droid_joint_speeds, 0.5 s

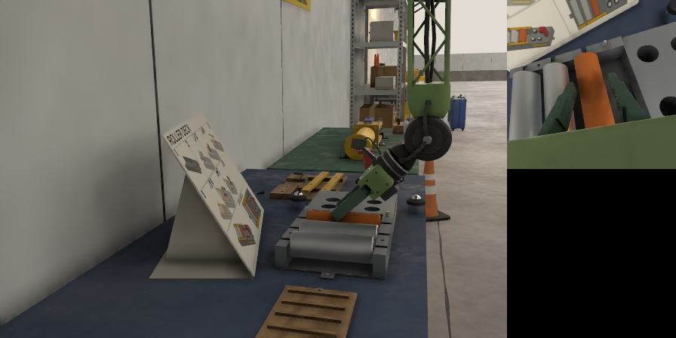R joints 11 43 139 -149 48 0, 716 -225 66, 53 -49 -69, -67 -74 1, 56. Torso joints 694. Base. Camera 1278 673 384, -37 -90 -21, -92 39 -3

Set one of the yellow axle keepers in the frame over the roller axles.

[0.00, -0.03, -0.35, 1.19, -0.08, -0.55, 0.71, 0.000, 0.000, 0.000, 0.000]
